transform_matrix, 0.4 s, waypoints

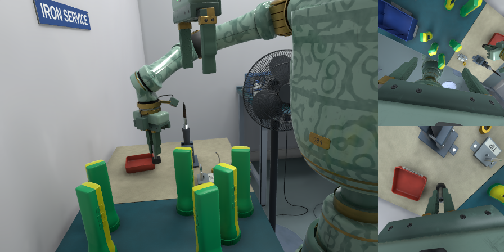R 469 -310 91, 0 0 -100, -54 84 0, 12. L 411 -26 359, 0 0 -100, 0 -100 0, 110. Base. Camera 564 434 400, -26 -92 -31, -95 29 -7
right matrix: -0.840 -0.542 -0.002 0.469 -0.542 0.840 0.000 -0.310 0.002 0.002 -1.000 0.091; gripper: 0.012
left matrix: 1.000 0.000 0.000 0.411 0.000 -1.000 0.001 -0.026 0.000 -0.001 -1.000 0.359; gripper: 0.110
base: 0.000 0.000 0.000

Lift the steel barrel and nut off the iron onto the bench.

right matrix: -0.847 -0.532 0.006 0.470 -0.532 0.847 -0.004 -0.310 -0.003 -0.007 -1.000 0.040; gripper: 0.000
